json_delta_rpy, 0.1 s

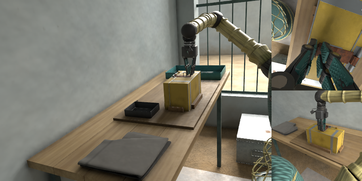R 594 -163 208, 0 0 -100, 89 -45 0, 12. Base. Camera 885 1210 529, 3 -96 -28, -100 0 -10

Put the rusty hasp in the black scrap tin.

{"arm": {"position": {"x": -0.3, "y": -0.2, "z": -3.2}}}
